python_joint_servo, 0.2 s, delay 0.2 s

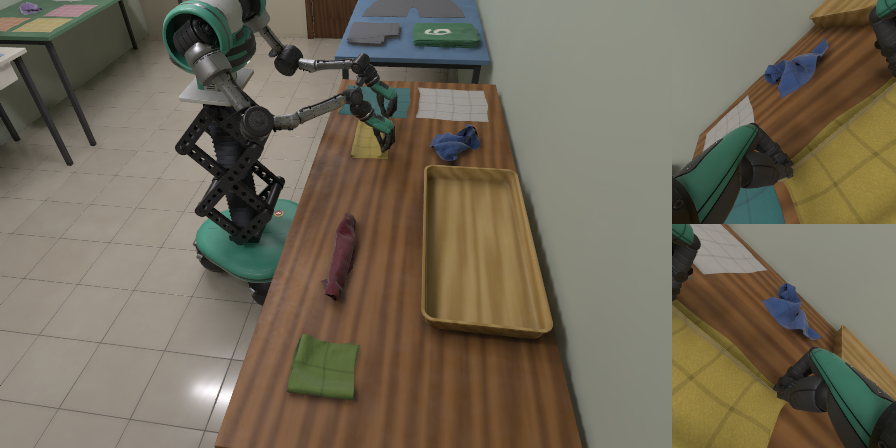R joints 39 22 -45 83 18 -64 35, 582 -98 818, 1 0 -100, 99 11 1, 0, tips 13 48 124, 21 51 126, 4 54 126, -13 47 122, -28 49 110. L joints 29 12 -25 85 9 -67 19, 581 125 817, 0 0 -100, -99 10 0, 0, tips 14 -43 125, 19 -53 126, 5 -53 127, -13 -47 121, -27 -49 109. Torso joints 300. Base. Camera 644 -1498 1680, -13 74 -66, 99 14 -3
right.servo_j([0.679, 0.382, -0.785, 1.452, 0.319, -1.114, 0.609])
right.gripper.move(0.000)
right.move_thumb(0.013, 0.048, 0.124)
right.move_index(0.021, 0.051, 0.126)
right.move_middle(0.004, 0.054, 0.126)
right.move_ring(-0.013, 0.047, 0.122)
right.move_little(-0.028, 0.049, 0.110)
left.servo_j([0.499, 0.209, -0.430, 1.475, 0.163, -1.171, 0.323])
left.gripper.move(0.000)
left.move_thumb(0.014, -0.043, 0.125)
left.move_index(0.019, -0.053, 0.126)
left.move_middle(0.005, -0.053, 0.127)
left.move_ring(-0.013, -0.047, 0.121)
left.move_little(-0.027, -0.049, 0.109)
torso.move(0.300)
base.move(0.000, 0.000, 0.000)

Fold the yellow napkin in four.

right.servo_j([0.679, 0.377, -0.787, 1.436, 0.314, -1.101, 0.607])
right.move_thumb(0.018, 0.072, 0.112)
right.move_index(0.019, 0.034, 0.118)
right.move_middle(0.005, 0.044, 0.121)
right.move_ring(-0.013, 0.048, 0.122)
left.servo_j([0.502, 0.208, -0.430, 1.455, 0.167, -1.153, 0.316])
left.move_thumb(0.018, -0.072, 0.113)
left.move_index(0.020, -0.033, 0.118)
left.move_middle(0.005, -0.042, 0.122)
